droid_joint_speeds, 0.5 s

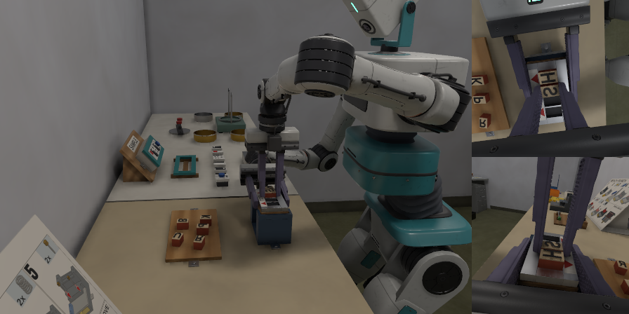R joints 14 13 -31 99 -88 66 -70, 364 107 88, -10 98 -16, 99 10 1, 70. L joints 109 29 -110 117 -79 73 0, 366 89 111, 0 0 -100, -99 -11 0, 29. Torso joints 321. Base. Camera 456 997 505, 0 -95 -31, -100 0 0

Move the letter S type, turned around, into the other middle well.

[0.00, 0.00, 0.00, 0.00, 0.00, 0.00, 0.00, 0.61, 0.03, 0.01, 0.03, -0.01, 0.04, 0.03, -0.01, 0.89, 0.000, 0.000, 0.000, 0.000]
